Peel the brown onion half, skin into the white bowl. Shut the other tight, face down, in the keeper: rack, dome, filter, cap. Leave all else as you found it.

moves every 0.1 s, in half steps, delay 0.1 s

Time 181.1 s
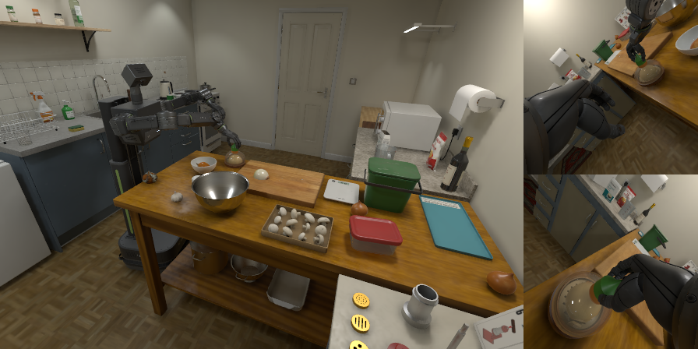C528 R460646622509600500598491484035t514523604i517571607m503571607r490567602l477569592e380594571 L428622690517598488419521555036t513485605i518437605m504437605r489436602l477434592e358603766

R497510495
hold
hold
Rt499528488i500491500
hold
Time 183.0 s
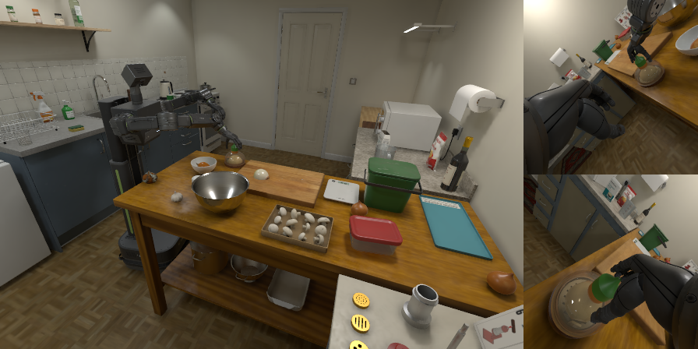C528 R460647622509600499598491484075t512497604i517587605m503581606r489581602l477581590e380595571 L428622690517598488419521555036t513485605i518437605m504437605r489436602l477434592e358603766

Ri500497500
Ri500497501
Ri500497500
Ri500496500
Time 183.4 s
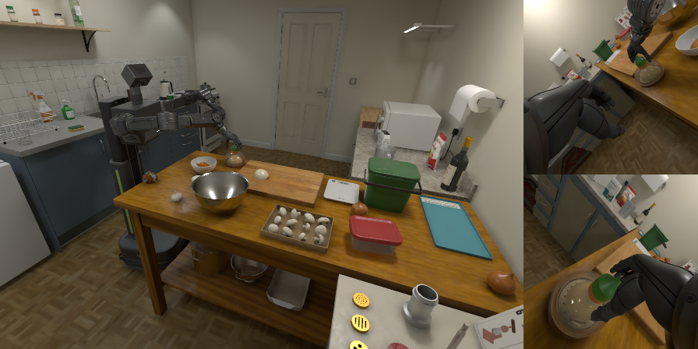C528 R460648622509600499598491484072t513498605i517585605m503581606r489581602l477581589e380595571 L428622690517598488419521555036t513485605i518437605m504437605r489436602l477434592e358603766

hold
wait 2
R497496499
R497490499
R497480499
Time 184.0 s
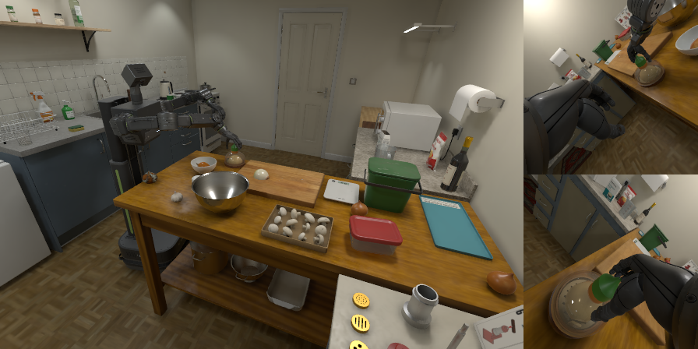C528 R460647622509600499598491484070t513498605i517581605m503581606r489581602l477581589e380595571 L428622690517598488419521555036t513485605i518437605m504437605r489436602l477434592e358603766

R496470497e497482504
R493458495
R483448491
R466442485
